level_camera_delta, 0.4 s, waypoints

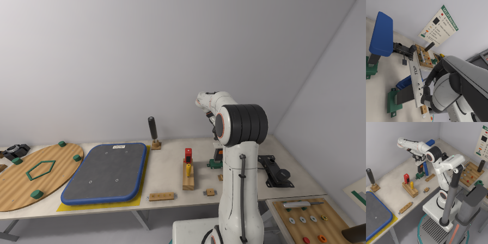R 246 570 515, 1 98 -20, 83 -12 -55, 0, tips 24 53 155, 26 76 157, 9 63 93, -14 60 83, -31 58 75. Base. Camera 1566, 0 62 79, 100 0 0

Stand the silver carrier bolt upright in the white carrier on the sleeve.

R500503500504500502501t501503499i500498499m500500502r500499502l501499502 B500500500
